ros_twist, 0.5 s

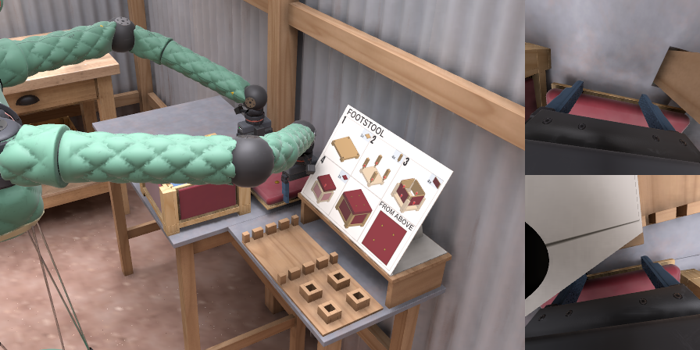R 917 -194 66, 0 -6 -100, -100 2 0, 98. L 922 114 66, 0 0 -100, 100 -2 0, 100. Base. Camera 38 -1471 1103, 42 73 -53, 87 -50 1

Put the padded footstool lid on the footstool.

right_twist: {linear: {x: 0.000, y: 0.001, z: -0.024}, angular: {x: -0.01, y: 0.01, z: 0.00}}
right_gripper: {position: 0.098}
left_twist: {linear: {x: 0.000, y: 0.001, z: -0.025}, angular: {x: 0.00, y: 0.00, z: 0.00}}
left_gripper: {position: 0.100}
cmd_vel: {linear: {x: 0.000, y: 0.000}, angular: {z: 0.000}}
